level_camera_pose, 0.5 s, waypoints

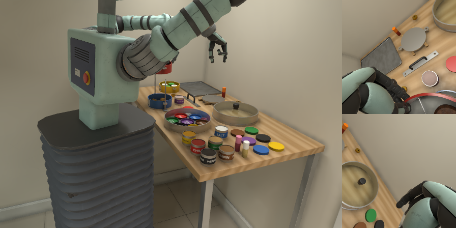R 203 197 1072, 8 98 -20, 92 0 39, 28, tips 12 11 105, 12 67 105, 6 36 62. L 1 273 1370, -32 93 -20, -70 -37 -61, 0, tips 13 -32 104, 20 -43 105, 5 -44 105. Base. Camera 503, 1 38 92, 100 -3 0
R551549518508598480592500539028t500500500i500500500m500500500 L500568592468593480430463439000t500500500i500500500m500500500 B500500500

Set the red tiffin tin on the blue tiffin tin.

R551549518508598480592501539029t500499500i500499500 L501570591468592480430462439000t502483493i498508497m499508496
